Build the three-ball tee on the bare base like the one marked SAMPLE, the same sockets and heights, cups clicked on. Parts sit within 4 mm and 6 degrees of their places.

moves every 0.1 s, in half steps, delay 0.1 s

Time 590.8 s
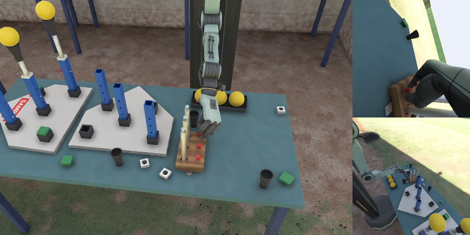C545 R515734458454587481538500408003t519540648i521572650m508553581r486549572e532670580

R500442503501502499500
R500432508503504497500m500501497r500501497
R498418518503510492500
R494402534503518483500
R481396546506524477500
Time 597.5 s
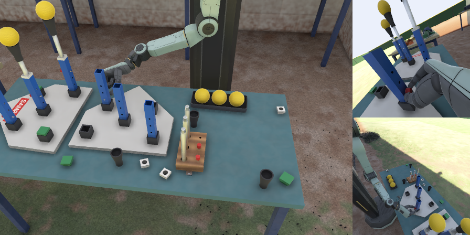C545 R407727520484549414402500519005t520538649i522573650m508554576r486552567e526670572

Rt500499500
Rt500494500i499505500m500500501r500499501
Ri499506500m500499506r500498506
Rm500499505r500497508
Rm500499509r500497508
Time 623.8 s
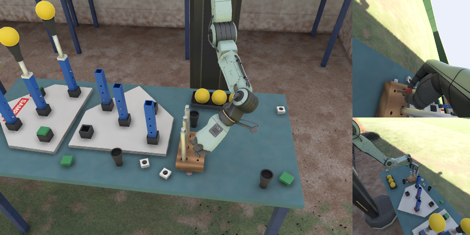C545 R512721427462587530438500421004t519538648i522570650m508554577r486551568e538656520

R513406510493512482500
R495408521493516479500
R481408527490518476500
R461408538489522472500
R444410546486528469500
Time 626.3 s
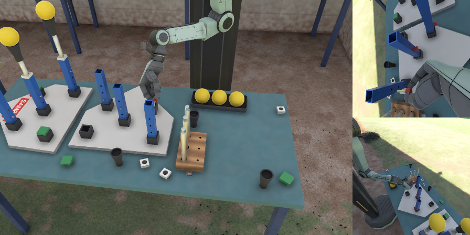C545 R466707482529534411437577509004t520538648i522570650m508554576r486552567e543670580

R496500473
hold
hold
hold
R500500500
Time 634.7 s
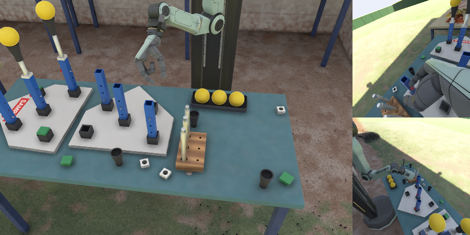C545 R471676481542565437409529469015t520532648i520580650m508552589r486549580e532671581

B448502462
R500500500 B444502458
B442502457
B442502457
B444502458
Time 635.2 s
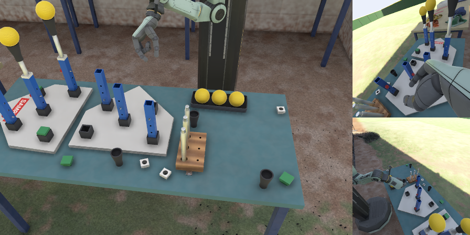C545 R462675520533565431406529483015t520532648i520580650m508552589r486549580e538671609

B448502461
B454502465
B461501471
R500502497 B470501479
B479501485
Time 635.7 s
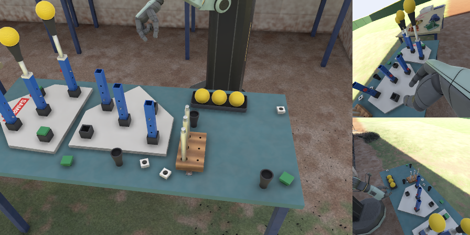C545 R460675558522565427404529496015t520532648i520580650m508552589r486549580e547671635

R500502494 B490501492
B500500498
B509500500
B516500501
B524500501
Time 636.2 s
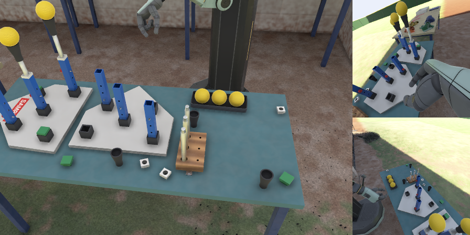C545 R460675564520565427404529499015t520532648i520580650m508552589r486549580e549671638

B532500500
B539500500
B544500501
B549500501
B554500502
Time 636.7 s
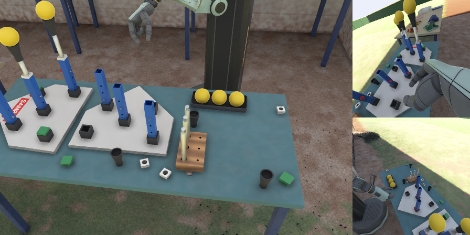C545 R451675547521565427404529499015t520532648i520580650m508552589r486549580e540671623

B558500502
B560500503
B561501503
B562501503
B561500501
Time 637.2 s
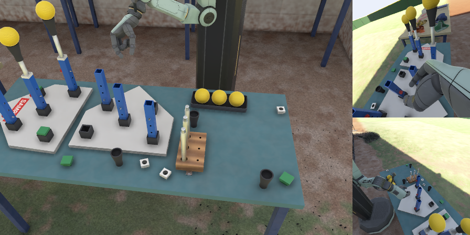C545 R435675519522565427404529498015t520532648i520580650m508552589r486549580e523671595

B559500500
B557500502
B553500503
B548500502
B542500502
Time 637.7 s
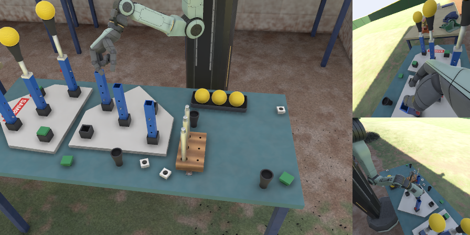C545 R419675490522565427404529497015t520532648i520580650m508552589r486549580e507671567

B535500502
B529500502
B522500501
B514500501
hold
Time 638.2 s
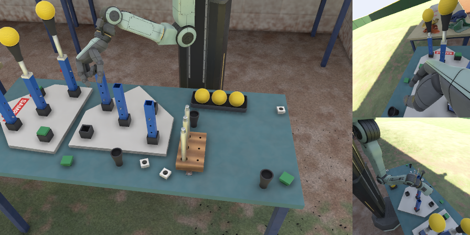C545 R410675474523565427404529496015t520532648i520580650m508552589r486549580e498671551

hold
hold
hold
hold
R492514486506490509500t500499500i500501500
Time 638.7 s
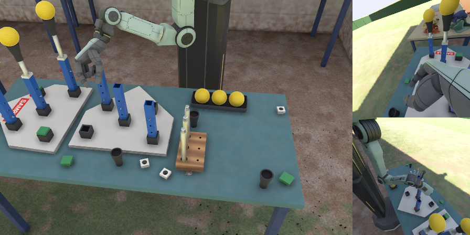C545 R410675473522565427404529496015t520532648i520580650m508552589r486549580e497671550

R483526474511478517500t500496500i500505499
R475534466515468524500t500492500i499508499
R471540459518462530500t500490500i499510500
R469546454519460531500t500489500i499511500
R469548454521458533500t500491500i500509500
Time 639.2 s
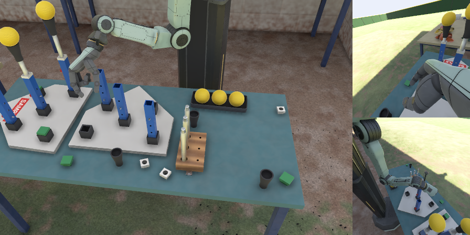C545 R405683466525576441404514476026t519525649i520588650m508552589r486549580e490670547

R472548454519458534500
R472548454519458534500
R472548454519458534500
R472548454519458534500
R475548454519458534500
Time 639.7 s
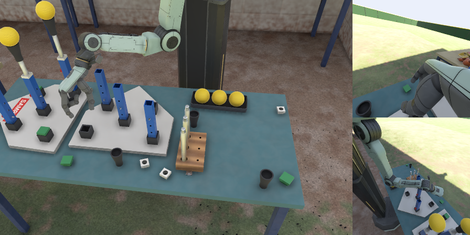C545 R397697455518593467420494440039t519516649i520597650m508552589r486549580e479668539

R476548456519458534500
R475548457519458534500
R475548457519458534500
R475548457519458531500
R478550457519458531500
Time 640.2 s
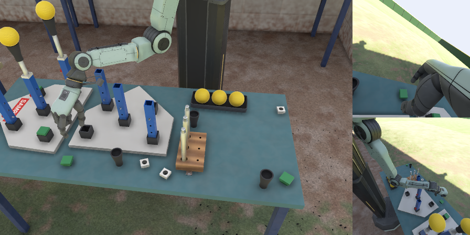C545 R389711443496599489454488412039t519516649i520597650m508552589r486549580e469665530

R478550460518458533500
R479550464518460533500
R481550471515468527500
R483552477511476520500
R486546489506486511500
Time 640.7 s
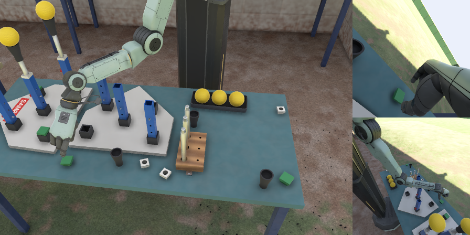C545 R382725434471596501491498400039t519516649i520597650m508552589r486549580e461659520

R490536498
R496520501
hold
R500500500
hold
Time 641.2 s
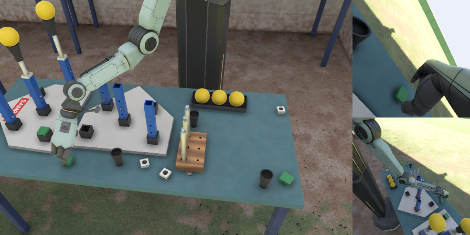C545 R379733432466594501498500400039t519516649i520597650m508552589r486549580e458657517

R500502500
R496514501
R492530500
R492536500
R492534500
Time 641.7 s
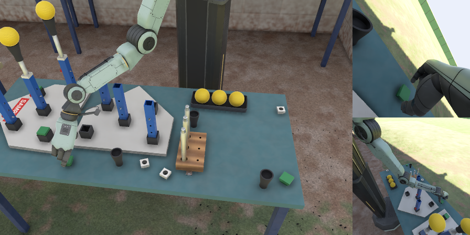C545 R378738432466594501498500400039t519516649i520597650m508552589r486549580e456656516

R494528500
R494520500
hold
hold
hold
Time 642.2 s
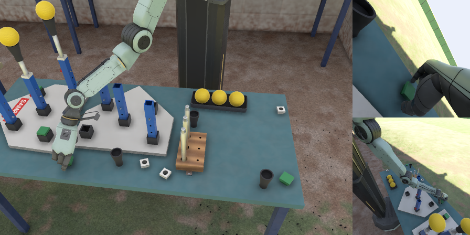C545 R377743432466594501497500400039t519516649i520597650m508552589r486549580e452652513

Rt500505500i500497500
Rt500507500i500495500
hold
Rt500504500i500495500
Rt500503500i500496500
Rt500503500i500496500
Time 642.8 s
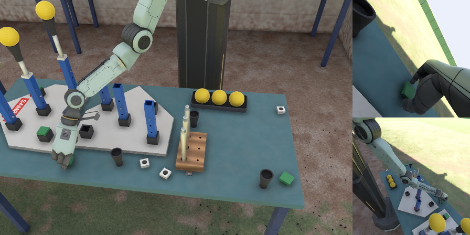C545 R377743432466594501498500400030t519523649i520592650m508552589r486549580e452652513

Rt500503500i500496500
Rt500503500i500496500
Rt500504500i500496500
Rt500504500i500496500
Rt500499500i499500500
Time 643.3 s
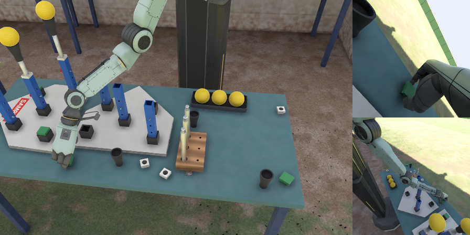C545 R377743432466594501498500400023t519527649i520586650m508552589r486549580e452652513

Rt502516496i502483496m500500498r500500498
Rt503534489i505466489m500500496r500500496
Rt505546481i508456481
R500500500m500500496r500500497
Rt505546481i508455480m500500496r500500497
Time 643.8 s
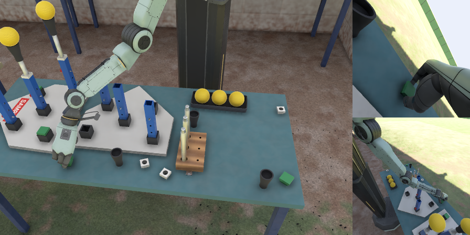C545 R377743432466594501498500400018t519530648i520584649m508552586r486549576e452652513

Ri508455480m500500496r500500497
Rm500500496r500501497
Rt507545481m500500496r500501497
R500490500
R500470500m500501497r500501497
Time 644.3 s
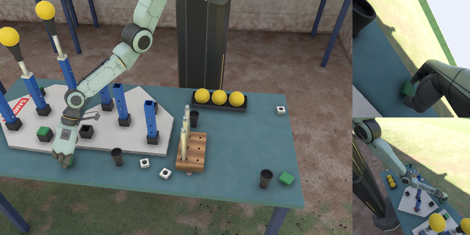C545 R377743432466594501498500400018t518530648i520584649m508552579r486550571e452652513

R500460503500506500500
R498462510500518497500
R498470516501528496500m500501499r500501498
R498476518504536496500
R498480521504540496500
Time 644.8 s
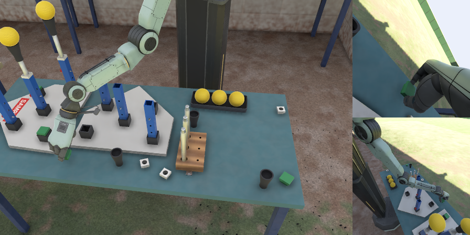C545 R376734435469595507482501402019t519530648i520584649m508554576r486551568e458656516

R498482524504540496500
R501484524504542496500
R503484525503544497500
R504482527501546499500
R507480527504548499500
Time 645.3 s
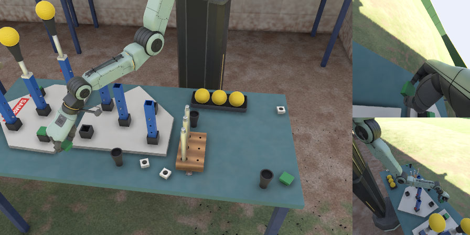C545 R377729443478595520445505417019t519530648i520584649m508554576r486552567e463659518

R510480530504552499500
R512480533503554500500
R515482536504554501500
R518482538503554503500
R521482538504556504500
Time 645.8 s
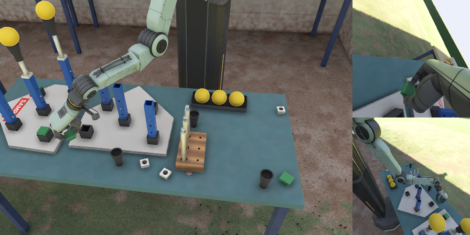C545 R381723452491595530412506454019t519530648i520584649m508554576r486552567e467660517

R524484541504556504500
R524484541503554506500
R525486543504554504500
R525496537504548504500
R521512530503538503500
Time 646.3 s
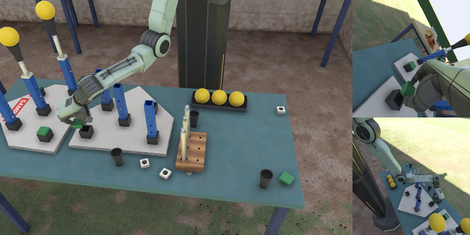C545 R387719464502594533400501504019t519530648i520584649m508554576r486552567e470661516

R514528520504524501500
R506534509
R501528501
R501514499
hold
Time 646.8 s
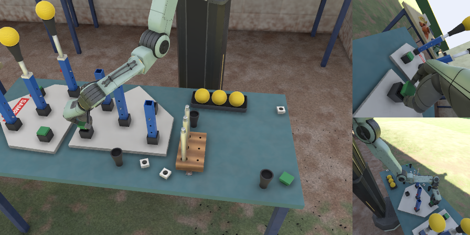C545 R390725467506594534402499519019t519530648i520584649m508554576r486552567e469660514

hold
hold
R500502500
R500506500497496500500
R500510500497494500500
R500510500
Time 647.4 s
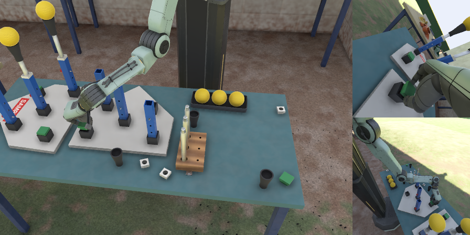C545 R390726467505594533401499517019t519530648i520584649m508554576r486552567e470660515

R500510500
R500510500
R500510500
R500510500
R500512500
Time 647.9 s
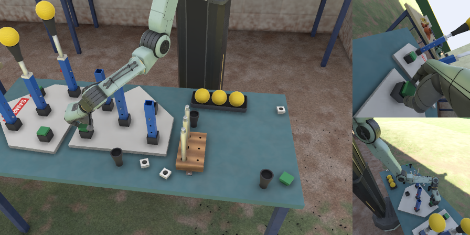C545 R390729467505594533401499516019t518530648i520584649m508554576r486552567e470660515

R500516500
R500516500
R501516501t509545481
R501518501
R501520501
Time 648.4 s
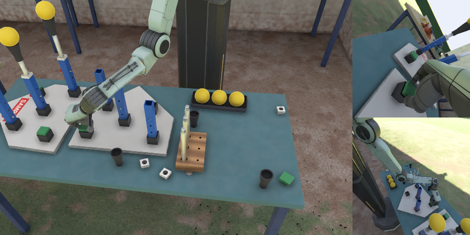C545 R390731467505594533401499516019t518531648i520584649m508554576r486552567e469660514

R500522500
R501522501
R501526501t507545481
R501530501
R501534501
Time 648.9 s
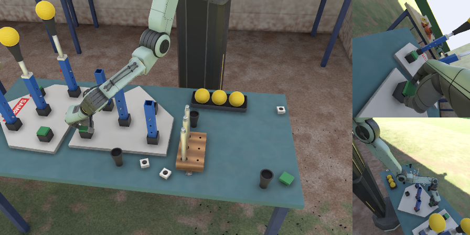C545 R390732467504594533401499516019t517530648i520584649m508554576r486552567e469660514

R496504499500500500500
hold
hold
R499504499
hold
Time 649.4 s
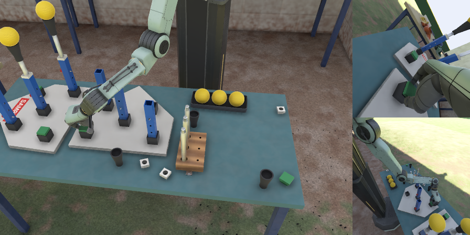C545 R390732467504594533401499517019t516530648i520583649m508554576r486552567e469660514

hold
R499502499500500500500
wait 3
Rt504529491i504472491
Rt501505499i501495499
Rt500499500i500501500
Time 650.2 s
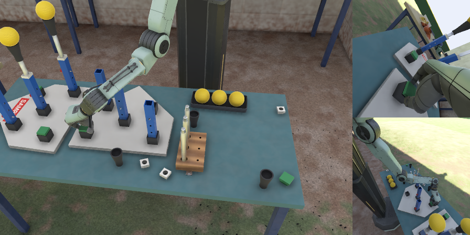C545 R390732467504594533401499517020t516530648i520584649m508554576r486552567e469660514

hold
Ri500501500
Rt501500500
Rt501497500i500503500
Rt502491500i500509500m500499505r500498505
Rt503490500m500498509r500497508
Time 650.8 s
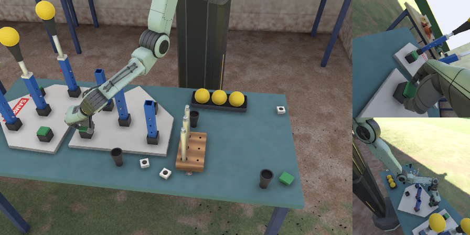C545 R389732467504594533401499517026t516525648i520588649m508554576r486552567e469660514

Rt502495500i500505500m500498509r500498509
Rt502500500i500500501m500500507r500499507
Ri500498501m500501505
Ri500498500r500500503
Rt500501501m500500502
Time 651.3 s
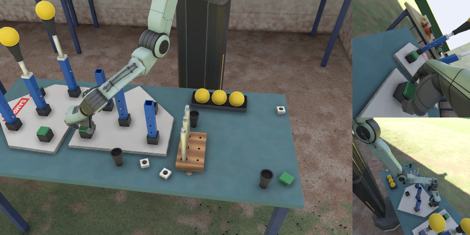C545 R389732467504594533401499517034t520519648i520593650m508553588r487548578e469660514

Rr500500501
R500490500
R500468497500498500500
R510454485501492499500
R535458452503480497500
R557474424504470499500
